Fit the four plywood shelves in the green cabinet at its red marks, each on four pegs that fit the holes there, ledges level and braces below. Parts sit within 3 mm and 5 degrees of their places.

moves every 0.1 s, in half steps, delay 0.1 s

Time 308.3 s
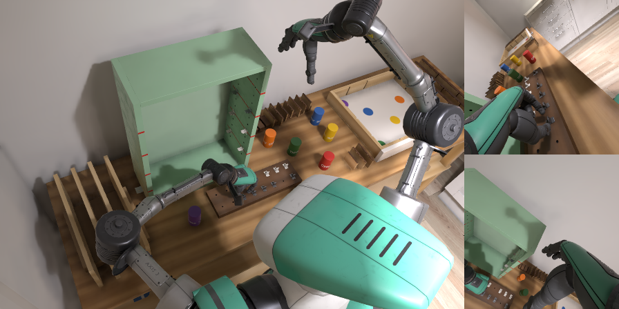C554 R552642424500600500453501588096t515488623i521606624m504606625r487607622l472604602e629648390 L538769406504600501415504448009t515470624i515435626m507456574r490459566l479461560e459701335

L501508498
hold
hold
hold
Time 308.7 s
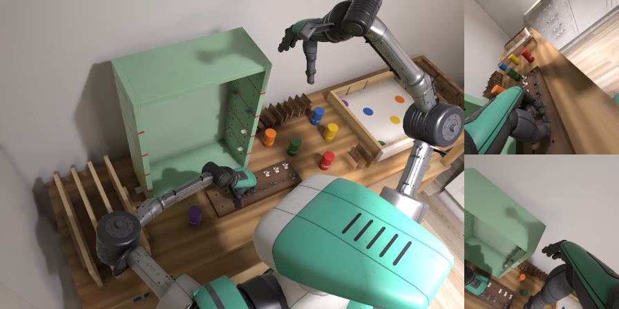C554 R552642424500600500453501588096t515488623i521606624m504606625r487607622l472604602e629648390 L538772406504600501415504448009t515470624i515435626m507456574r490459566l479461560e459702335

Lt500495500i500505500
hold
Lt500495500i500506500
Lt500496500i501506500
Lt500498500i500501500
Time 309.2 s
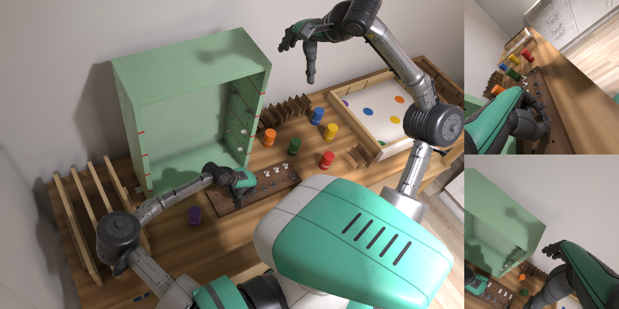C554 R552642424500600500453501588096t515488623i521606624m504606625r487607622l472604602e629648390 L538772406504600501415504448002t515466625i515440626m507456574r490459566l479461560e459702335

Lt501496499i501505498m500501499r500500499l500500499
Lm500500497r500500497l500500498
Lt500494498i501507498l501500497
Lm500500497r500500497
